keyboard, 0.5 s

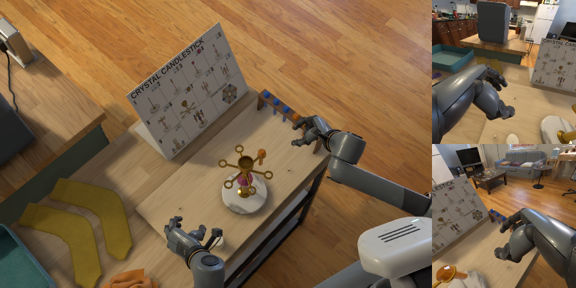R 203 1204 668, -65 76 9, 29 14 95, 22, tips 17 20 123, 26 73 125, 6 44 75, -13 40 67. L -120 1217 390, 18 76 63, 97 -1 -26, 50, tips 17 -13 124, 27 -79 125, 6 -80 125, -13 -40 67. Camera 2229, -3 88 47, 100 4 0

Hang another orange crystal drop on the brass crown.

R> d67 f50 w68 q4 j1
